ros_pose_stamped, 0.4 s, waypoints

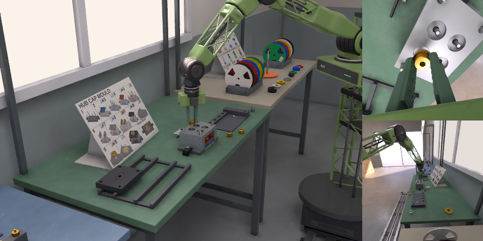R 1022 190 113, -1 0 -100, -100 3 1, 23. Base. Camera 1560 1771 788, -27 -89 -37, -95 30 -2
pose: {position: {x: 1.0218, y: 0.1902, z: 0.1130}, orientation: {x: 0.697, y: -0.717, z: 0.000, w: 0.004}}
gripper: {position: 0.0225}
base: {forward: 0.0000, left: 0.0000, turn_left: 0.000}

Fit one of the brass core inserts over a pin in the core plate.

pose: {position: {x: 1.0248, y: 0.1962, z: 0.1116}, orientation: {x: 0.697, y: -0.717, z: 0.001, w: 0.001}}
gripper: {position: 0.0099}
base: {forward: 0.0001, left: 0.0000, turn_left: 0.000}
